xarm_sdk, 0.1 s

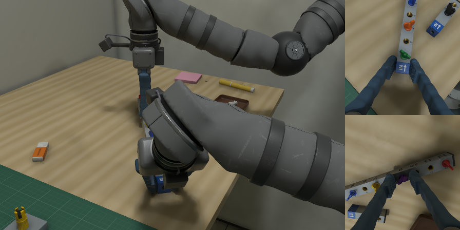R 633 -236 847, 0 0 -100, -14 -99 0, 29. L 624 24 820, 2 -58 -81, -100 -4 0, 24. Camera 686 507 1207, -14 -88 -46, -99 15 1
right.set_servo_cartesian([633.2, -236.1, 846.7, 179.9, 0.1, -7.9])
right.set_gripper_position(199)
left.set_servo_cartesian([624.0, 24.1, 819.9, -180.0, -35.8, -88.0])
left.set_gripper_position(165)

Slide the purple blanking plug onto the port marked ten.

right.set_servo_cartesian([633.2, -236.0, 846.7, 179.9, 0.1, -43.4])
left.set_servo_cartesian([624.0, 24.2, 820.2, -180.0, -35.9, -88.0])
left.set_gripper_position(0)
